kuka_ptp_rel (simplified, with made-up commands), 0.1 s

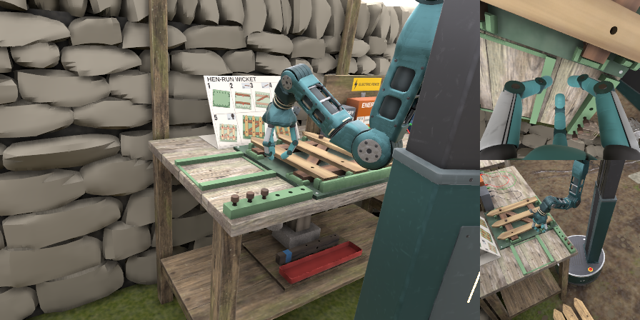R joints -41 3 123 -18 -89 -158, 364 203 78, 1 -1 -100, -97 -23 -1, 30, tips 0 -23 152, 20 12 152, -20 12 153. Torso joints 701. Base. Camera -528 431 388, 93 -13 -35, -11 -99 6

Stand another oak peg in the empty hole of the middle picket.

PTP_REL {A1 -5.17, A2 -1.45, A3 1.70, A4 -1.44, A5 -1.14, A6 1.78}
